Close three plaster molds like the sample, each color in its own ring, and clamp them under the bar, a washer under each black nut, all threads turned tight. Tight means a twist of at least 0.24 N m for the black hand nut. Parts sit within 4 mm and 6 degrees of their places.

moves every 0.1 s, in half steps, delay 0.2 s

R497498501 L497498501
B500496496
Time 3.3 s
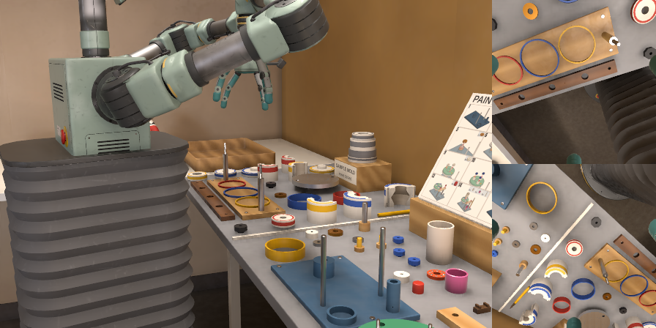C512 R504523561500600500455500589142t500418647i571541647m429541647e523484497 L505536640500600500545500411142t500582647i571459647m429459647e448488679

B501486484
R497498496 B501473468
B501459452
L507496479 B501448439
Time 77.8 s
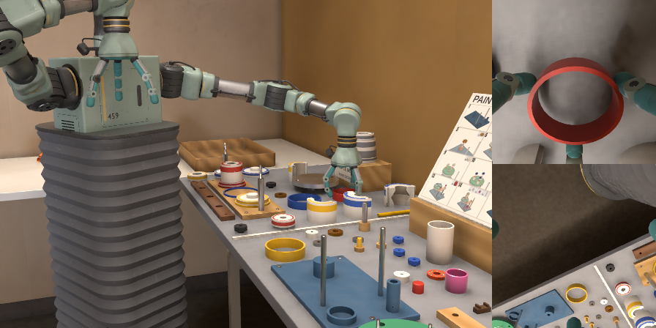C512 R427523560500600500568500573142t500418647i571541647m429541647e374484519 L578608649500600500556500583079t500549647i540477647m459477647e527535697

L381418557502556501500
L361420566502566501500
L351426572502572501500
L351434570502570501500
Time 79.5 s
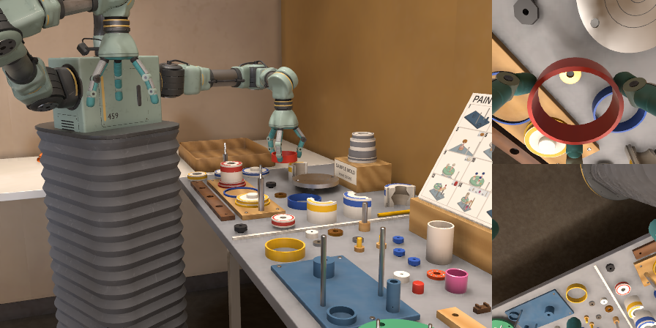C512 R427523560500600500568500573142t500418647i571541647m429541647e374484519 L531581672500600500598500518079t500549647i540477647m459477647e510520739

L496494498500500500500 B492475546
L492492498 B491467559
B490463565
L495496497 B490465562
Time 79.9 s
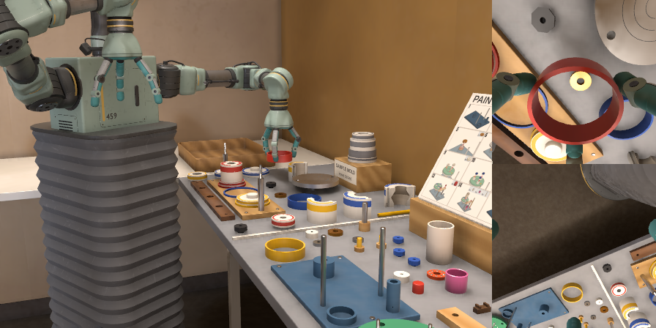C512 R429523561500600500563500578142t500418647i571541647m429541647e377484515 L525582678500600500597500525079t500549647i540477647m459477647e499520744

B492471551
B495481534
Li483511496m518509496
hold
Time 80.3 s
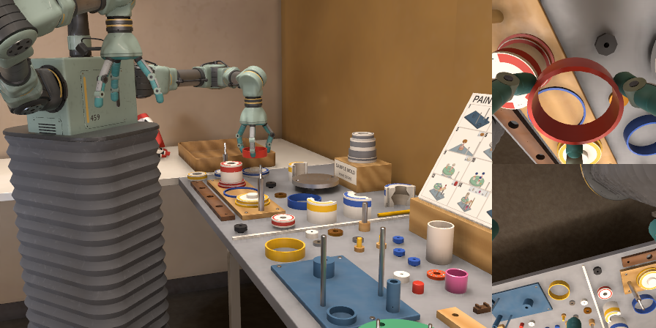C512 R430523559501600500549499587142t500418647i571541647m429541647e389484507 L505580691500600500592499540079t500549647i540477647m459477647e470520752

hold
hold
hold
hold
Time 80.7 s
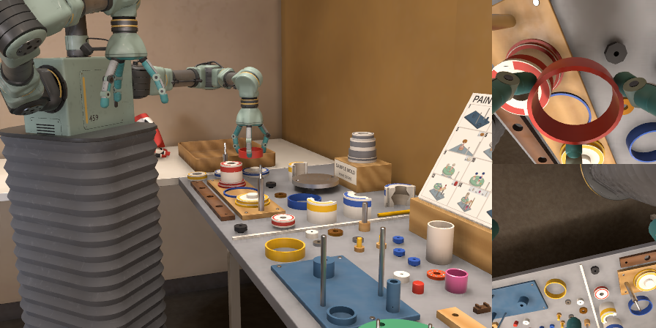C512 R432523559500600500547500588142t500418647i571541647m429541647e391484506 L504582693500600500590500543079t500549647i541477646m460477646e466521753

hold
hold
hold
hold
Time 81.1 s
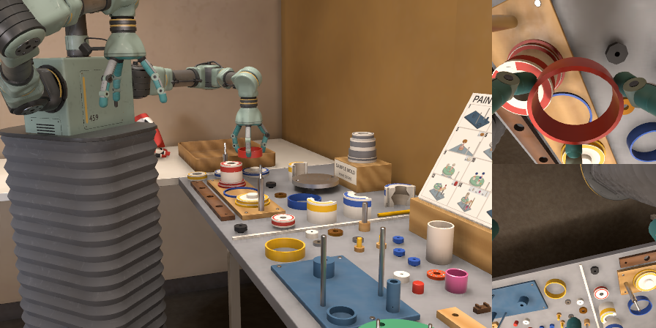C512 R431523559500600500547500588142t500418647i571541647m429541647e391484506 L503581693500600500590500543079t500549647i541477646m460477646e466520753

hold
Li482510496m517510496
hold
hold
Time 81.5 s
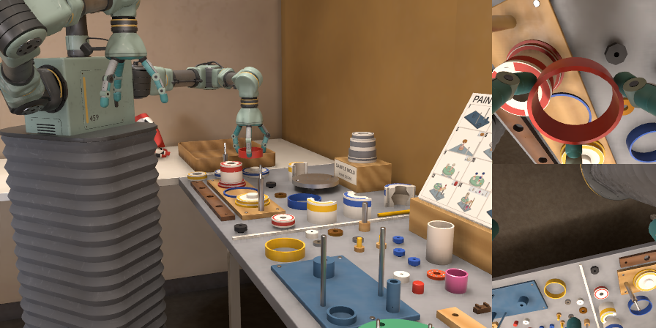C512 R432523559500600500547500588142t500418647i571541647m429541647e391484506 L504581693500600500590500543079t500549647i541477646m460477646e466520753

L488498498500504500500
L476498498500508500500
L453498500500518500500
L435498499500524500500
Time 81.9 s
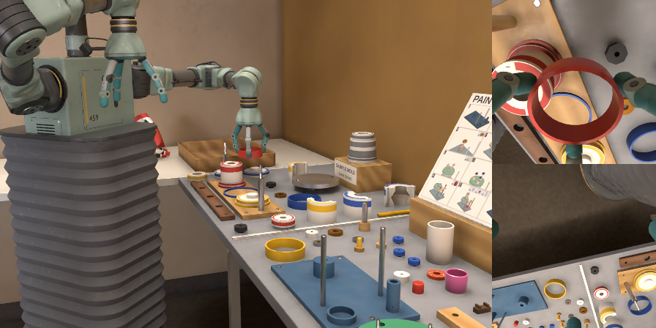C512 R432523559500600500547500588142t500418647i571541647m429541647e391484506 L503581693500600500591500542079t500549647i541477646m460477646e466520753

L423498500500530500500
L422500497500530500500
L433500498499526502500
L449500498499520502500
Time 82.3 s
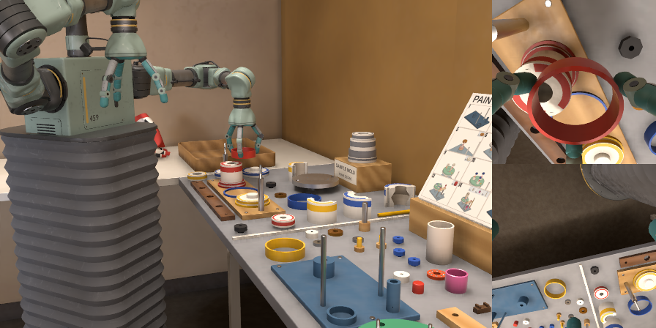C512 R432523559500600500547500588142t500418647i571541647m429541647e391484506 L496581693500600500594500533079t500549647i541477646m460477646e463520755

L467498498
L482498500
hold
hold
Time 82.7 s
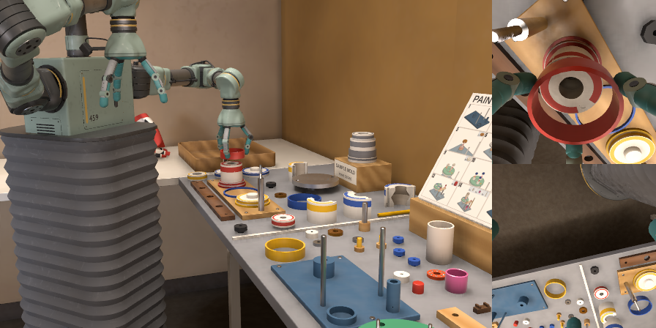C512 R432523559500600500547500588142t500418647i571541647m429541647e391484506 L488582693500600500598500522079t500549647i541477646m460477646e459520757

Li482509496m516511496
hold
hold
L500508500498500504500
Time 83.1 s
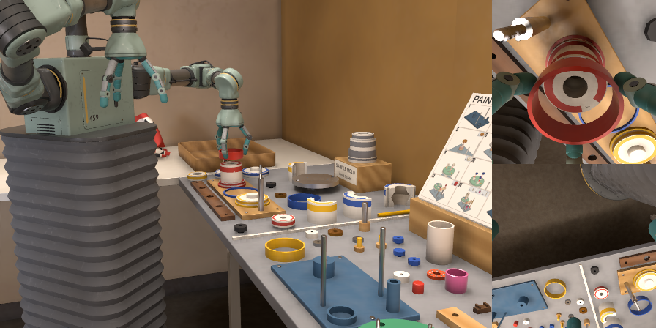C512 R432523559500600500547500588142t500418647i571541647m429541647e391484506 L487582693499600500598501521079t500549647i540477646m459477646e459520758

L504518500498500508500
L504524500497500510500i484510496m518510496
L504524500497500510500
L500520500
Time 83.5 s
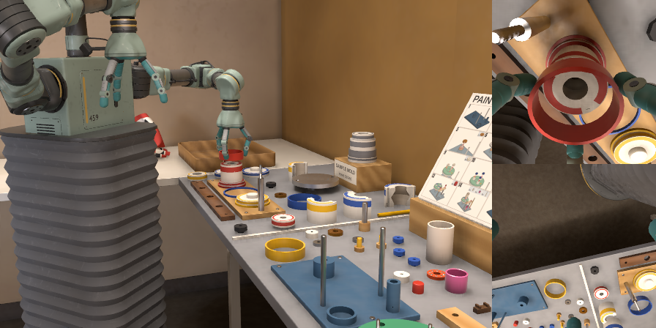C512 R432523559500600500547500588142t500418647i571541647m429541647e391484506 L487583693497600499598503521079t500549647i540477646m459478646e459520758

L498514499
L494508499
L490504497
L490502497501500498500
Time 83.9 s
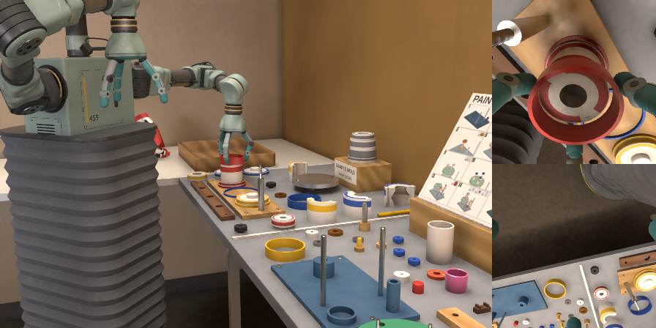C512 R432523559500600500547500588142t500418647i571541647m429541647e391484506 L488587693494600498598507521079t500549647i540477646m459477646e460520757

L492502498502500496500
L494502499502500492500
L494504499503500490500
L496506500503500490500
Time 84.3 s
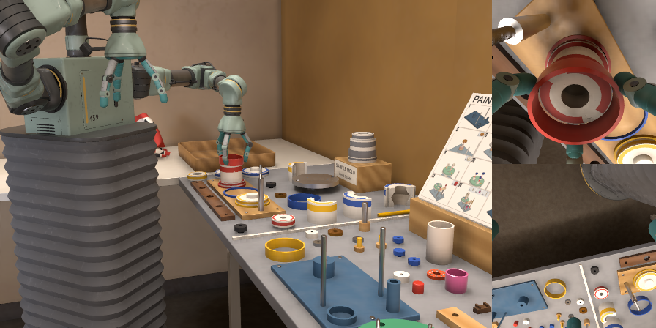C512 R432523559500600500547500588142t500418647i571541647m429541647e391484506 L487587693494600499598506521079t500549646i540477646m459477646e460520757

L496508500502500492500
hold
hold
hold
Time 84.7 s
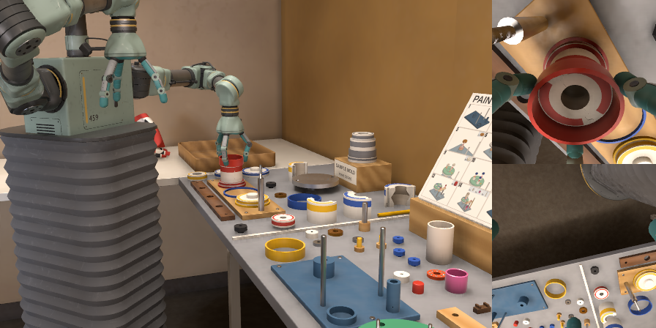C512 R431523559500600500547500588142t500418647i571541647m429541647e391484506 L487588693499600501598501521079t500549646i540477645m459478646e460520757

L498504499498500499500
hold
Li485510498m518509496
L497502501
L497492501
L497478501
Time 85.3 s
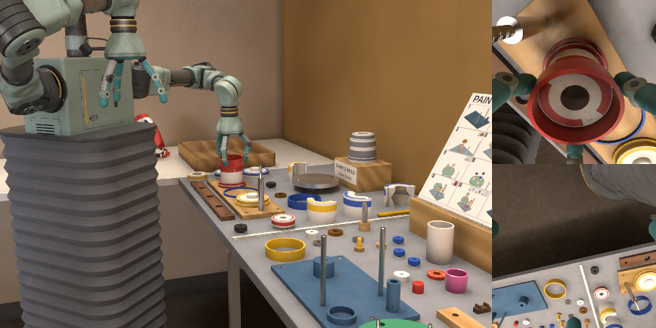C512 R431523559500600500547500588142t500418647i571541647m429541647e391484506 L487588693500600501598500521079t500549646i540477645m459477646e460521757

L497470501
L497466501
Li482510497
L496482498
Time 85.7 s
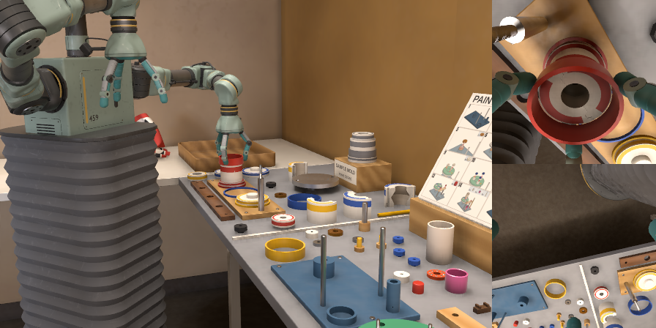C512 R432523559500600500547500588142t500418647i571541647m429541647e391484506 L487587693500600501598500521079t500549646i541477646m460477646e460520757

hold
L498494499
hold
Lm516511496
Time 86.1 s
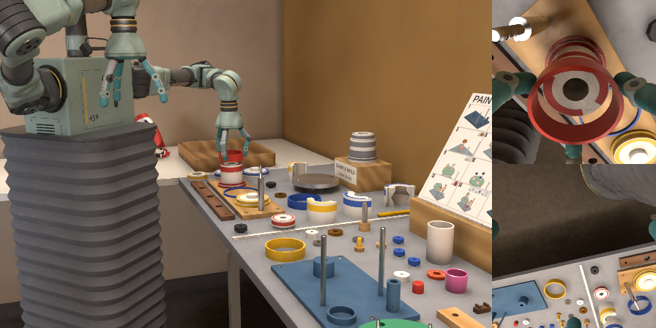C512 R432523559500600500547500588142t500418647i571541647m429541647e391484506 L487584693500600500598500521079t500549646i541477646m460477646e459520758

hold
hold
L494502499501500494500
L490508497501500489500
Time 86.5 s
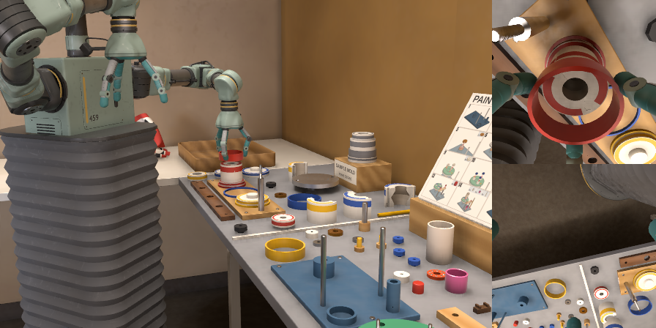C512 R432523559500600500547500588142t500418647i571541647m429541647e391484506 L487584693500600500598500521079t500549646i541477646m460477646e459520758

L488514496503500486500
L490516497502500488500
L494516499
L496514498
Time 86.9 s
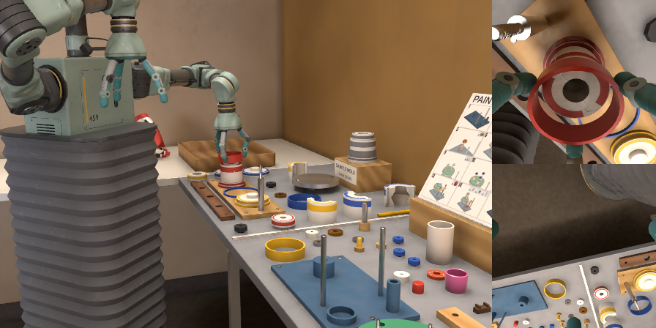C512 R432523559500600500547500588142t500418647i571541647m429541647e391484506 L486585693505600501598495521079t500549646i541477646m460477646e459520758

L500508500
L504504502
L504502502
L504502502498500504500
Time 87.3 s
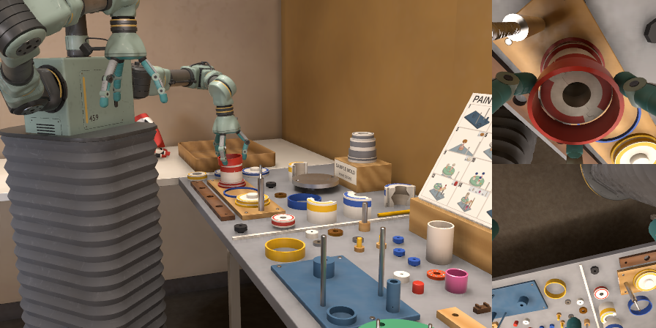C512 R432523559500600500547500588142t500418647i571541647m429541647e391484506 L486587693507600501598493521079t500549646i541477646m460477646e459520758

L502504501499500506500
L500504500497500510500
L498506499497500510500
L498508499
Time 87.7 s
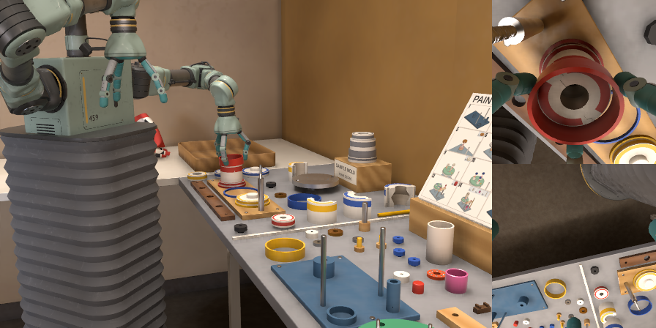C512 R431523559500600500547500588142t500418647i571541647m429541647e391484506 L487588693506600501598494521079t500549646i540477646m459478646e459520758

L498508499497502505500
hold
Li484510498
hold
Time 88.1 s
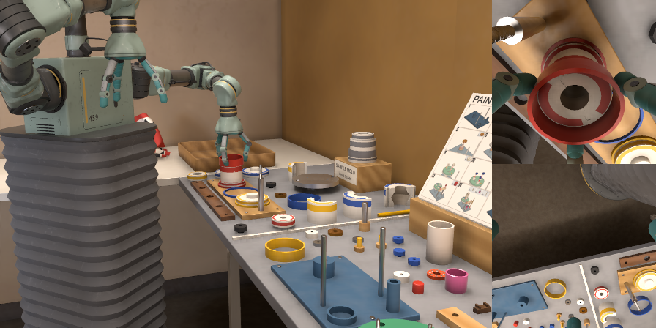C512 R431523559500600500547500588142t500418647i571541647m429541647e391484506 L487588693502600501598498521079t500549646i540477646m459478646e459520757

L497506501497500501500
hold
hold
L497492501
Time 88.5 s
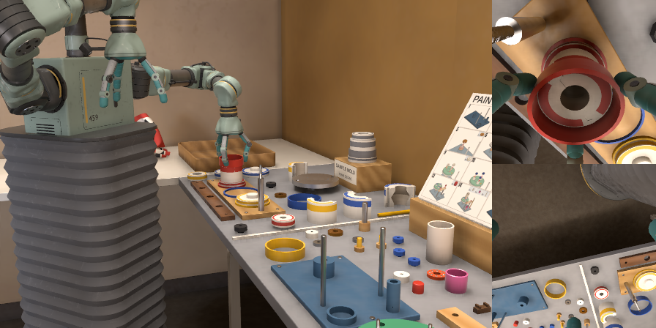C512 R431523559500600500547500588142t500418647i571541647m429541647e391484506 L487588693501600501598499520079t500549646i540477646m459478646e460520757

L497478501
L497470501
L497466501
L496472500
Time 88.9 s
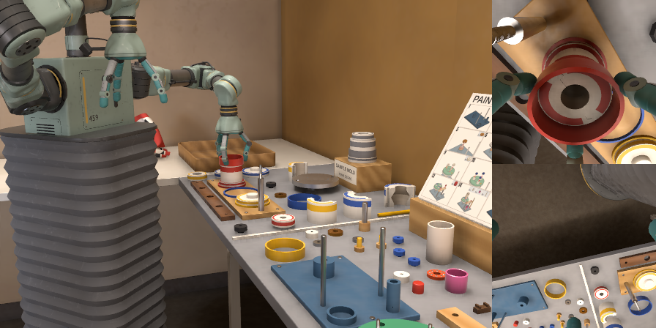C512 R432523559500600500547500588142t500418647i571541647m429541647e391484506 L487587693501600500598499520079t500549646i540477646m459478646e459520757

hold
L496490498
hold
Lm517509497
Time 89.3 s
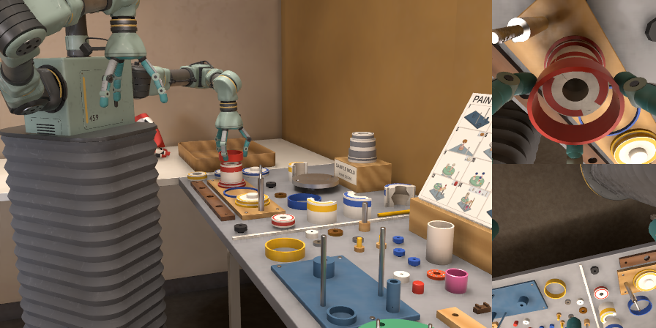C512 R432523559500600500547500588142t500418647i571541647m429541647e391484506 L487584693501600499598499520079t500549646i540477647m459478646e458520758

hold
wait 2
L497494501495500497500
L497490501491500495500
L496490503
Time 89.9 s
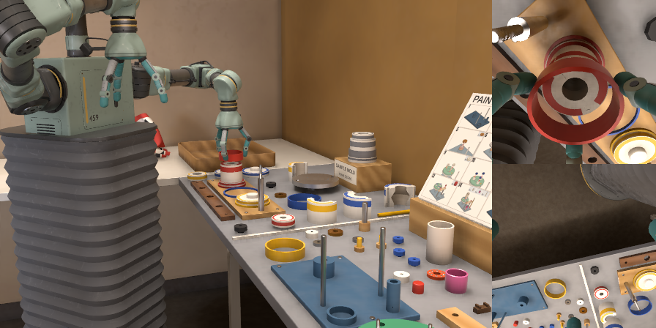C512 R432523559500600500547500588142t500418647i571541647m429541647e391484506 L487584693501600499598499520079t500549646i541477647m460477646e459520758

hold
L496494500496500498500
hold
hold
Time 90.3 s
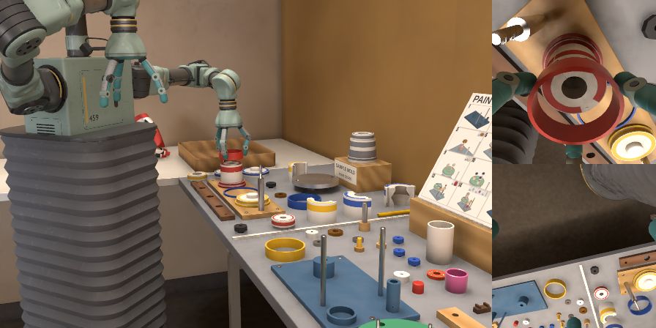C512 R432523559500600500547500588142t500418647i571541647m429541647e391484506 L487583693503600496598498520079t500549646i541477647m460477646e456519760

hold
L501506498502500505500
L504514500503500511500
L507522499504500514500
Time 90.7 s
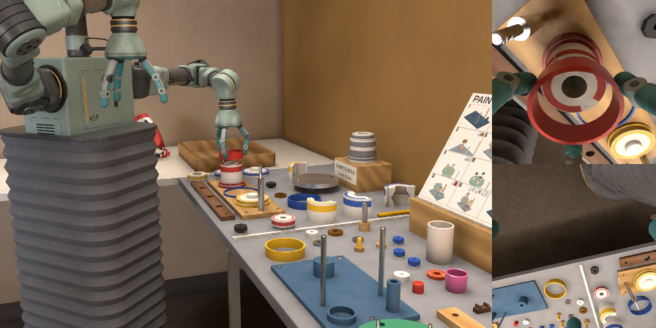C512 R432523559500600500547500588142t500418647i571541647m429541647e391484506 L487583693503600495598498520079t500549646i541477647m460477646e455519760

L504522500502500513500
L503520499
L497514501500500504500
L494508499m516511497
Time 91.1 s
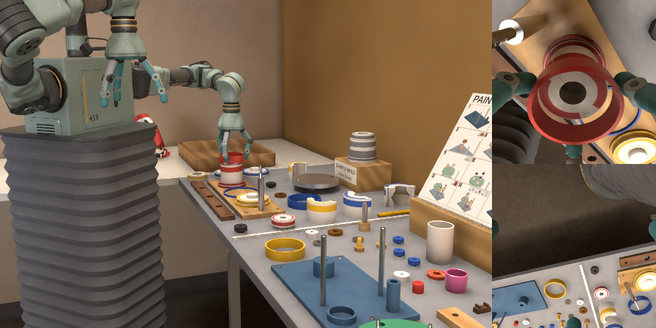C512 R432523559500600500547500588142t500418647i571541647m429541647e391484506 L488586693497600496598504520079t500549646i541477647m460477646e458520758

L490502497
L490502497501500498500
L492502498500500496500
L495502497502500492500
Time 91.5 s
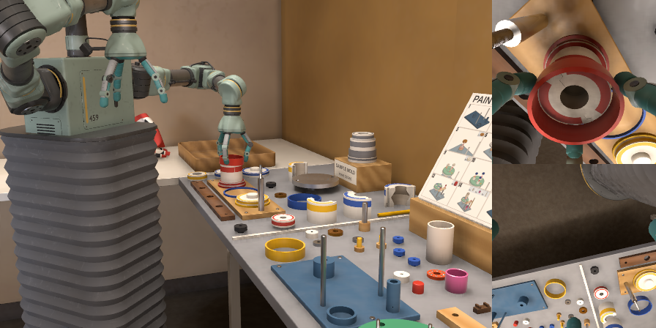C512 R432523559500600500547500588142t500418647i571541647m429541647e391484506 L487588693495600496598505520079t500549646i541477647m460477646e459520758

L496502498503500490500
L496504498503500490500
L496504498503500490500
L496504498
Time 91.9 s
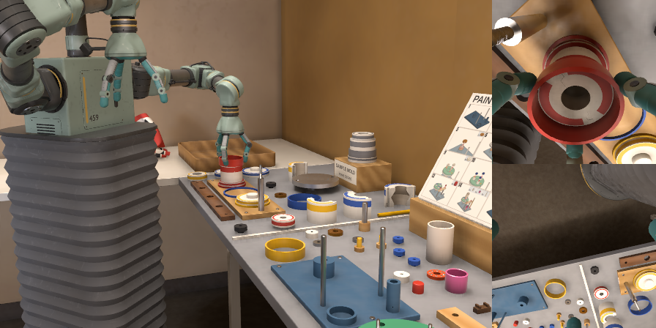C512 R432523559500600500547500588142t500418647i571541647m429541647e391484506 L487588693499600497598502520079t500549646i541477647m460478646e458520758

hold
hold
hold
hold
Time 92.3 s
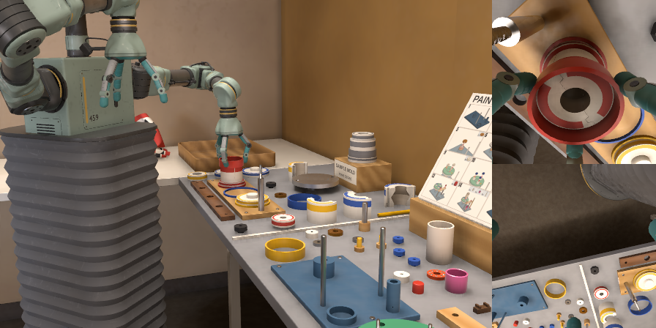C512 R432523559500600500547500588142t500418647i571541647m429541647e391484506 L487589693502600498598498520079t500549646i541477647m460478646e458520758

hold
L497506501
L497514501
L497528501
L497538501
L498544499
L496546498
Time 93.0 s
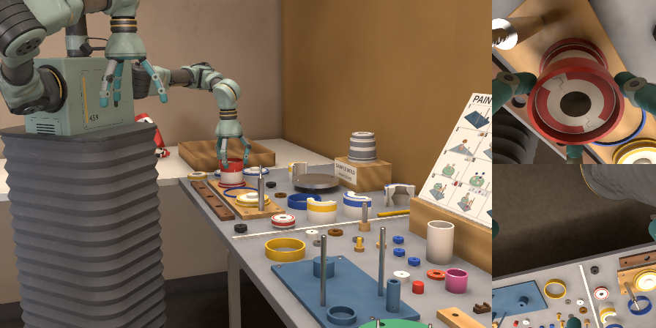C512 R432523559500600500547500588142t500418647i571541647m429541647e391484506 L487591693502600498598498520079t500549646i541477647m460478646e458520758

L496542498
L496536500
L497526501
L497520501
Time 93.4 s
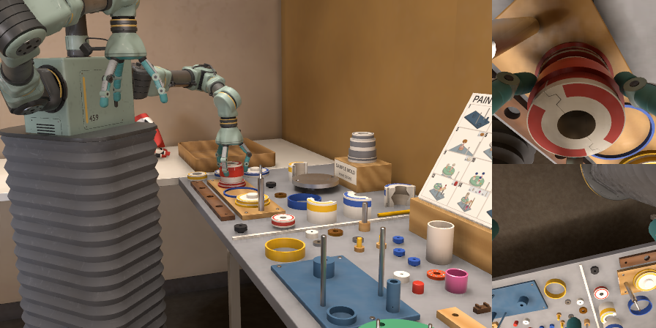C512 R432523559500600500547500588142t500418647i571541647m429541647e391484506 L487598693502600498598498520079t500549646i541477647m459478646e460522757

hold
hold
hold
hold
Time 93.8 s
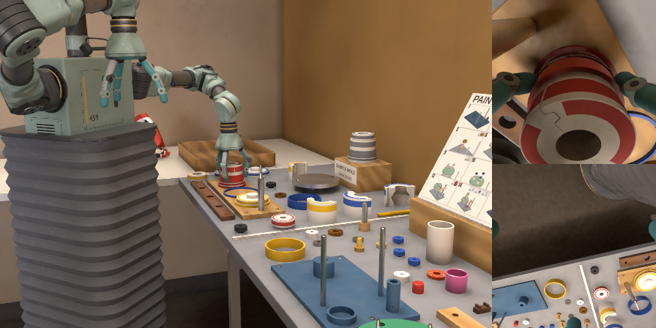C512 R432523559500600500547500588142t500418647i571541647m429541647e391484506 L487602693502600498598498520079t500549646i540477647m459478646e460523757

Lt500493499i492506499m509505499
L496496498t500499500i500500501m501500500
Lt500501500i501499500m499499500
L498496499500500500500t500502500i502499500m498499500
L498496499t500504500i503498500m497499500
L498492499t500508500i508495500m492495500
L498486499t500506500
L498476499t500503500i505497499
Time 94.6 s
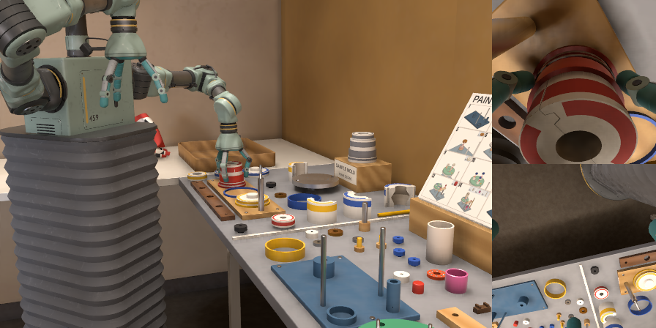C512 R432523559500600500547500588142t500418647i571541647m429541647e391484506 L487602693502600498598498520085t500552646i543476647m457476646e460523757

L497456501
L497438501502500501500
L498422499
L496416498503500504500
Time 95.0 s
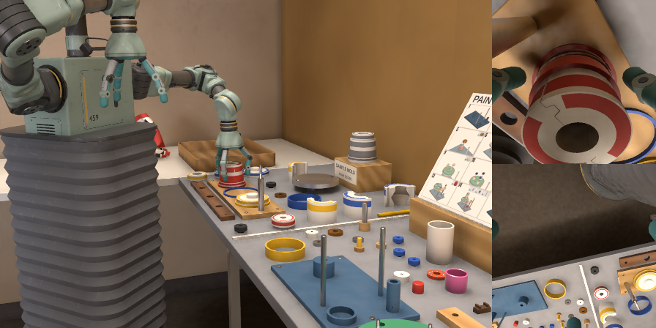C512 R432523559500600500547500588142t500418647i571541647m429541647e391484506 L487600693502600498598498520099t500558647i550472647m450472646e460522757

L496426498503500504500
L496442498
hold
hold
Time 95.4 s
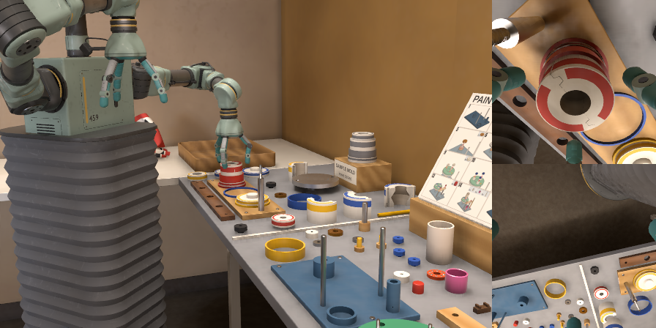C512 R432523559500600500547500588142t500418647i571541647m429541647e391484506 L487589693501600499598499520099t500558647i550471646m450472646e459520758

hold
hold
hold
hold
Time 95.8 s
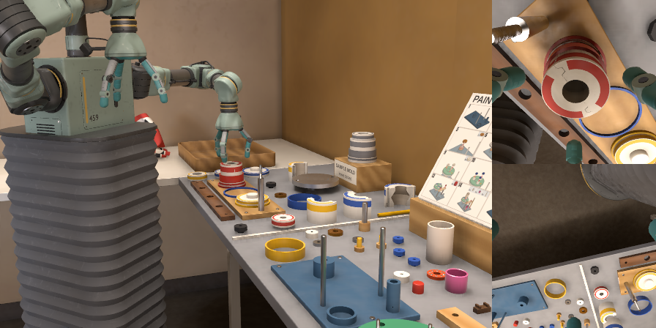C512 R432523559500600500547500588142t500418647i571541647m429541647e391484506 L487585693500600500598500521099t500558647i550471646m450472646e459520758

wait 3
L506492480500502500500t500493500i492504500m505503500
L514486457i490505500
L528474422500506500500i495503500m505503500e585512439
L538466394502508501500t500499500i496502500m505503500e609512415
L548458367500510500500m505502500e625502388
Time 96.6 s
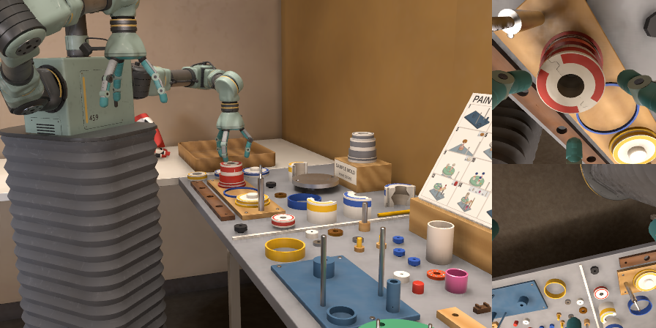C512 R431523559500600500547500588142t500418647i571541647m429541647e391484506 L488584690500600500598500520087t500552647i543475646m454474646e461520756

L554452347500512500500t500496500e630498366
L557448338501512498500t500499500i498501500m502501500
L558446331501512498500t500494500i492505500m507504500
L559446330501512498500t500498500i498502500m502502500
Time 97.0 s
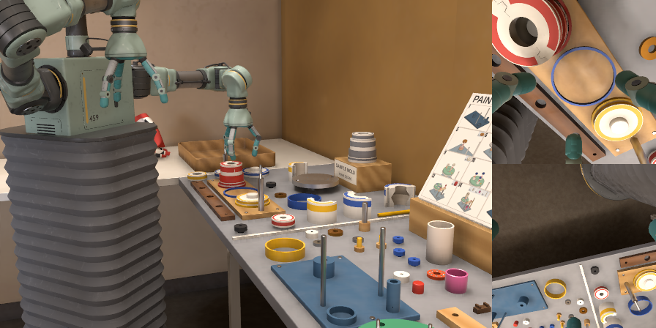C512 R432523559500600500547500588142t500418647i571541647m429541647e391484506 L495579671499600500599501515081t500550647i541476646m459476646e477522743

L559446330500512500500t500492499i493504499m508505499
L560446328500512500500t500499500i504498500m497498500
L559448330498512499500t500501500
L559452330498514499500
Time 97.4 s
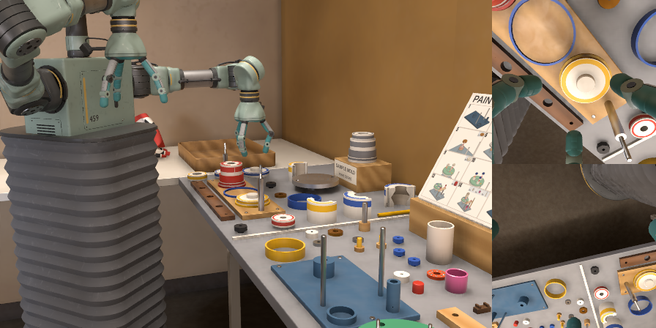C512 R432523559500600500547500588142t500418647i571541647m429541647e391484506 L505571646499600501600500509068t500544646i536480646m464480646e494519719

L556458335499514497500
L554474343499512497500
L550494355499510497500
L546526371498510499500
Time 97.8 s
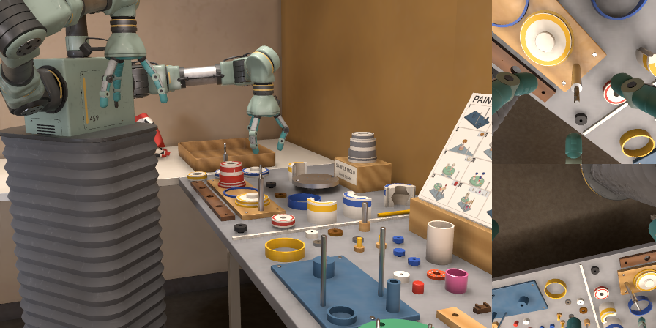C512 R432523559500600500547500588142t500418647i571541647m429541647e391484506 L514564621499600500600501502077t500547646i540477646m460477646e501514693

L541556388498508499500
L535592410498508499500
L527618428
L519636451
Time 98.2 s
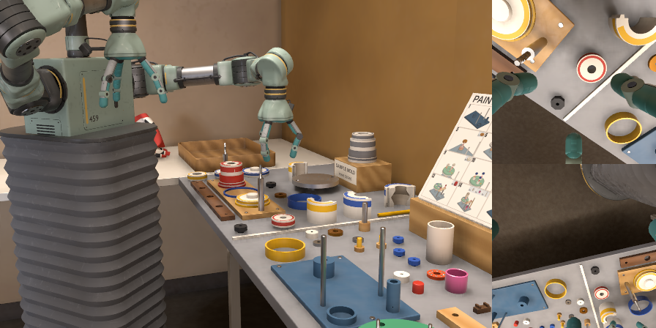C512 R431523559500600500547500588142t500418647i571541647m429541647e391484506 L521568601499600500600501497077t500547646i540477646m460476646e501513671

L512640468499502497500
L507630483
L502610492
L499584497
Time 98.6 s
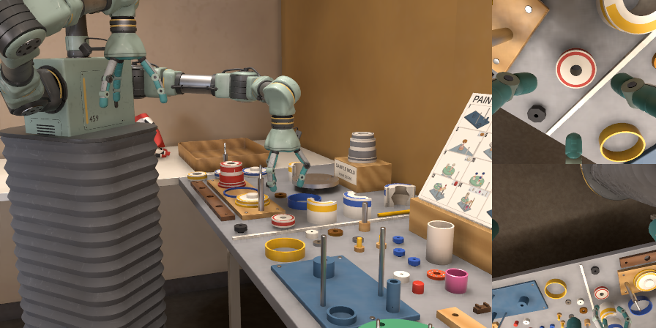C512 R431523559500600500547500588142t500418647i571541647m429541647e391484506 L524587593499600501600501495077t500547646i541477646m460476646e500524660

L497560501
hold
L498518504
hold
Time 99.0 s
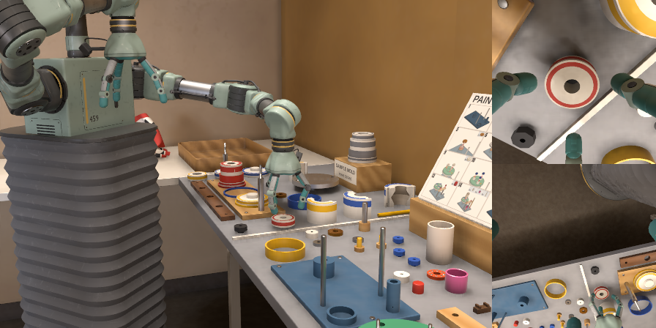C512 R431523559500600500547500588142t500418647i571541647m429541647e391484506 L524600592500600500600500495077t500547646i541477646m460476646e498533657

L499500502
hold
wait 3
L497496505
hold
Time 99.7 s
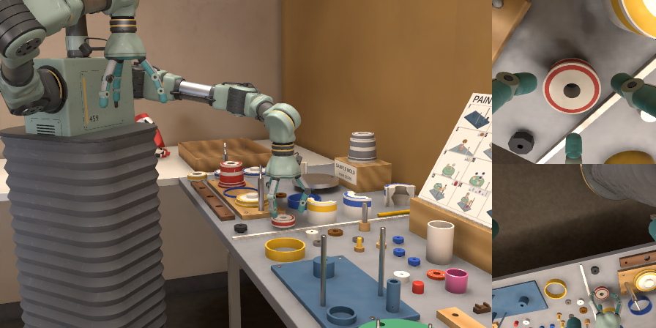C512 R431523559500600500547500588142t500418647i571541647m429541647e391484506 L524602592500600500600500495077t500547646i541477646m460476646e498534657

hold
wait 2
L498502504
L497508505
L497520505
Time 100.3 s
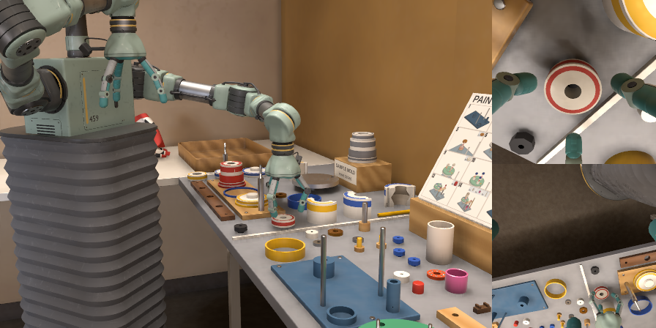C512 R431523559500600500547500588142t500418647i571541647m429541647e391484506 L524602592500600500600500495077t500547646i541477646m460476646e498534658

L497530505
L498534504
L498534504
L499526502
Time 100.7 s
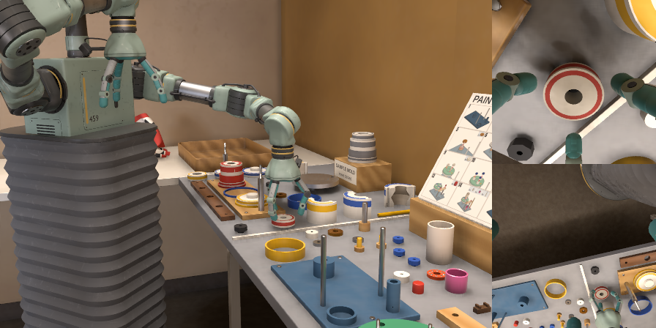C512 R431523559500600500547500588142t500418647i571541647m429541647e391484506 L524605593500600500600500495077t500547646i541477646m460476646e498536658

L499518502
hold
hold
hold
